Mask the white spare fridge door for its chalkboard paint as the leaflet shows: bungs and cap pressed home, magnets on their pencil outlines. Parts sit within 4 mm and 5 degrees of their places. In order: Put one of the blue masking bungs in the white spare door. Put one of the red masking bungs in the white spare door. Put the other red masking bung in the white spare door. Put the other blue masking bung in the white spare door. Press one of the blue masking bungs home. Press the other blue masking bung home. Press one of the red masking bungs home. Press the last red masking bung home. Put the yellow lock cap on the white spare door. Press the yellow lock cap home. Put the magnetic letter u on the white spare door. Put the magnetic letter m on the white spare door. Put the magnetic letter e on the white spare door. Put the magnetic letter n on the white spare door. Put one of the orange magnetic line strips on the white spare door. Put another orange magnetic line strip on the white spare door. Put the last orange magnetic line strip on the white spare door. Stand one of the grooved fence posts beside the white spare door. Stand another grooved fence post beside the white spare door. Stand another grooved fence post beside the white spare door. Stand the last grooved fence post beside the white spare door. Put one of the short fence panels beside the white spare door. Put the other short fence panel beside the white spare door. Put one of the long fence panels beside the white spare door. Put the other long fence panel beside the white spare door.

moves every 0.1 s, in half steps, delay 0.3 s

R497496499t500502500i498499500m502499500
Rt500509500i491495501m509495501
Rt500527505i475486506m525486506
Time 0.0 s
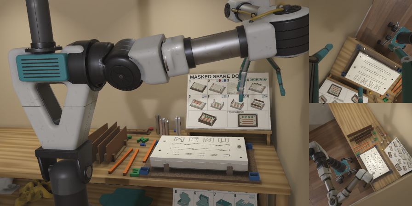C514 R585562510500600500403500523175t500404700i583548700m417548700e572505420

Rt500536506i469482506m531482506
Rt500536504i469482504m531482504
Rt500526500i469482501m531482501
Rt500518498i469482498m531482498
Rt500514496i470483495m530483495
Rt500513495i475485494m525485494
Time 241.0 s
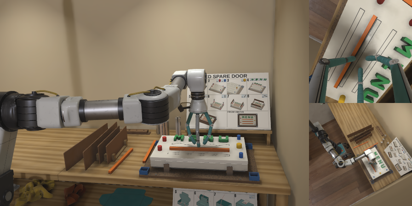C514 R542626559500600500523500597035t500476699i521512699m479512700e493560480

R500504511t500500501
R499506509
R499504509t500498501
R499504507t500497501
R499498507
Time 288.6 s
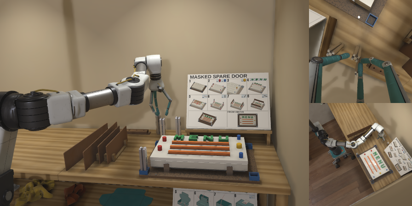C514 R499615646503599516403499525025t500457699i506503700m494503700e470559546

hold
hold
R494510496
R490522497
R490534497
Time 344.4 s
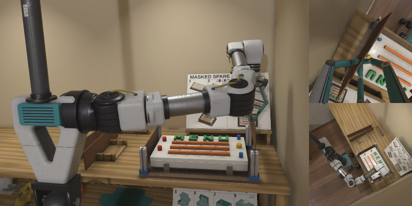C514 R597599550500600500403500522000t500491698i503502699m496502699e558554470

R494510496
R496514495
R496514495
R497514497498500501500
R496518500
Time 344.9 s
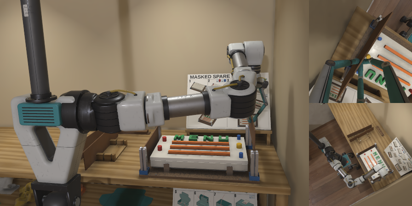C514 R596601550499600504402498521000t500491698i503502699m496502699e558554467

R497530503496500502500
R497542503
R499556503
R498566501497500499500
R498560501
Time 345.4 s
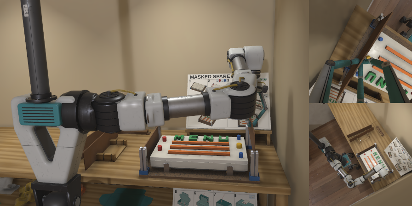C514 R596606550498600502402498521000t500491698i503502699m496502699e558555467

R497550499
R497538499
R497532497
R495528498
R496524500
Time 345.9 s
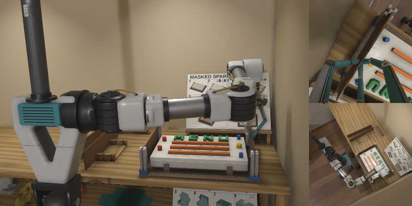C514 R596619551498600500402498521000t500491698i503502699m496502699e558557467

R497516499
hold
hold
hold
Rt500512495i484490492m516491492
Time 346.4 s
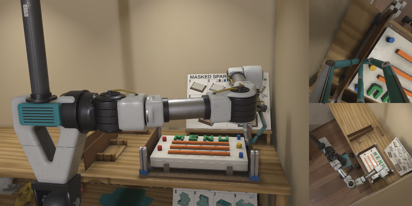C514 R596625551499600501402499521000t500491698i503502699m496502699e558559466

Rt500499500i500500501m500500501
Ri501500500m499500500
Rt500499500i501501500m499501500
Rt500499500i501501499m499501499
Rt500498499i502501499m498501499
Rt500492500i509505500m492504500
Rt500492501
Rt500495501
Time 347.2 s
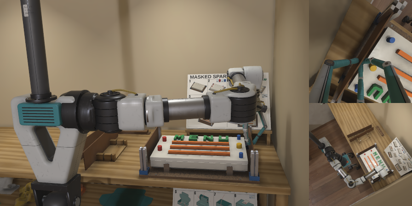C514 R596625551499600500402498521005t500488699i506504699m494504699e558559466

Rt500500501m497502500
Rt500502500i501500500
hold
R497484497t500501500
R497460497
R495430498
